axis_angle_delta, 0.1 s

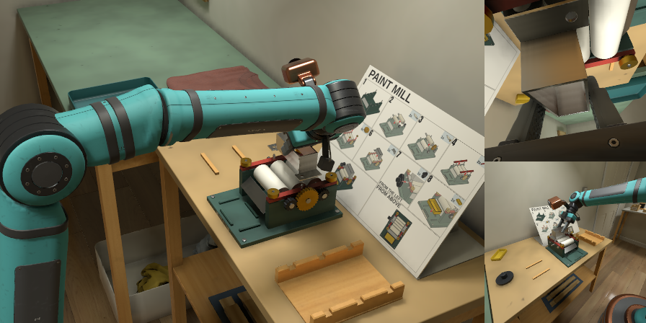R 660 323 152, -12 63 -76, -98 -19 0, 45. Camera 280 -737 844, 20 81 -55, 97 -23 1

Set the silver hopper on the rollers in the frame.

position: 0.0 -0.4 -0.3; rotation: 0.06 0.28 0.96 0.8; gripper: 3.4
